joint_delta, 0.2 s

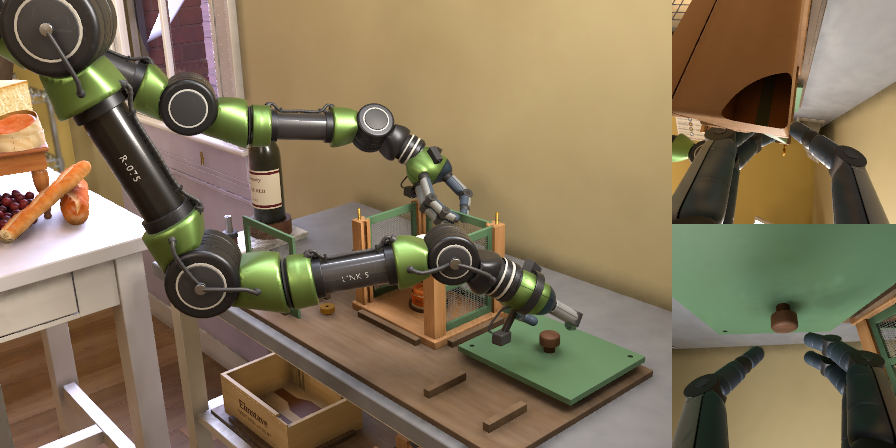R joints 32 16 81 -4 -37 -114, 673 -515 96, 73 17 -66, -22 98 0, 43, tips 0 -31 145, 12 30 147, -12 30 147. L joints -25 54 30 39 -33 -161, 731 -240 177, -9 -77 -63, 100 -7 -6, 10, tips 0 14 144, 12 -13 146, -12 -13 147. Torso joints 709. Base. Camera -236 -1290 688, 52 78 -34, 82 -57 -6

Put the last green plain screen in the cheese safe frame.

R500500500500500500501t500499500i500500500m500500500 L500501499500500499503t500502501i500499500m500500500 B500500500
